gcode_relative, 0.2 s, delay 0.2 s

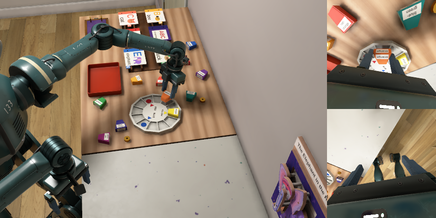R 417 2 227, 0 0 -100, 0 -100 0, 110. L 305 647 61, -7 -20 -98, 96 -28 -1, 46. Base. Camera 948 -281 1173, -40 55 -73, 81 58 0

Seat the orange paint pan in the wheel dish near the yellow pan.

T2 G91 G1 X0.4 Y0.2 Z-7.3 A0.4 B0.1 C0.0 S43.2
